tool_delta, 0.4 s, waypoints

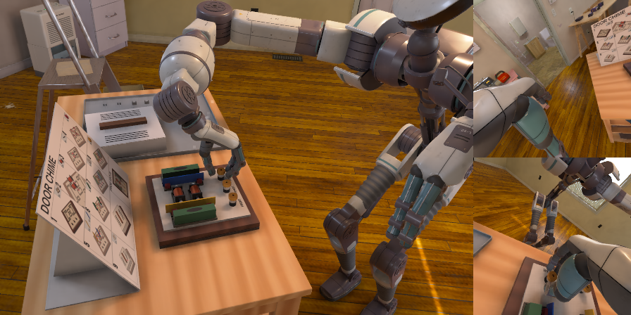R -14 667 897, 0 100 0, 100 0 9, 26, tips 21 35 153, 34 81 155, 10 81 154. L 324 439 492, 0 100 0, 72 0 70, 119, tips 22 14 152, 30 -130 154, 6 -130 154. Base. Camera 732, 3 57 82, 100 -5 0

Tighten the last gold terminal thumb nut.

R502500500500501500495t500504500i500496500m500496500 L501501498500500500500 B500500500
